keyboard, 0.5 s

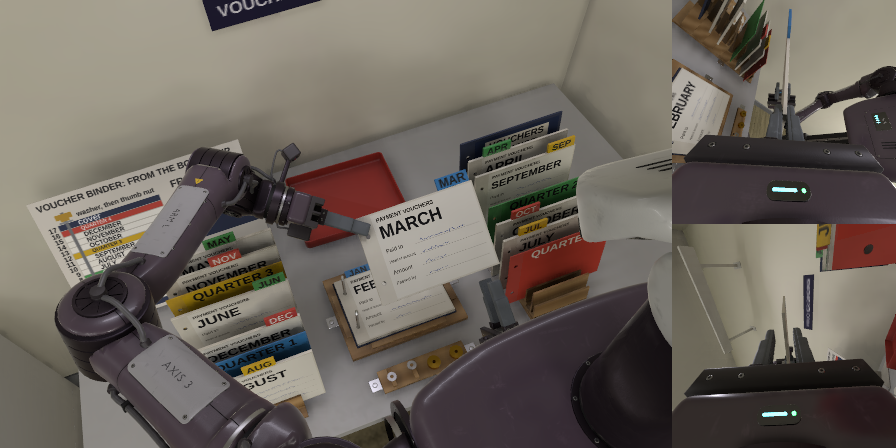R 188 817 428, -27 -58 77, -20 82 54, 25. L -22 724 496, 93 33 -17, 19 -82 -54, 5. Base. Camera 1034, -7 82 57, 100 9 0

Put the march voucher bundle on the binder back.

R> a8 r18 w24 L> x5
